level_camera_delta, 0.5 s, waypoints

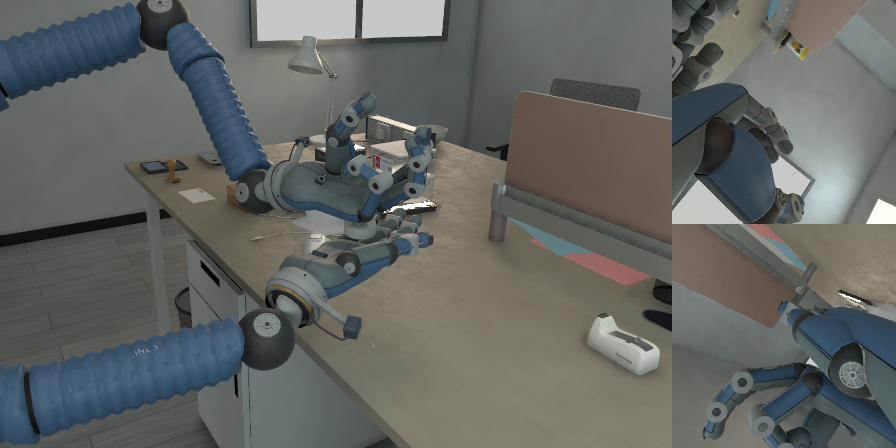R 75 275 896, 28 -86 44, 43 52 74, 45, tips 92 165 119, 46 229 154, 8 245 163, -31 231 155. L 83 188 863, 32 -81 -49, -80 -51 33, 64, tips 26 -30 198, 42 -120 200, 11 -120 200, -18 -65 107. Camera 625, 1 37 93, 100 -2 0

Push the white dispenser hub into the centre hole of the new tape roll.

R500500500500500500499t500500500i500500500m500500500r500500500 L515502525476498515501t500500500i500501500m500500500r500500500
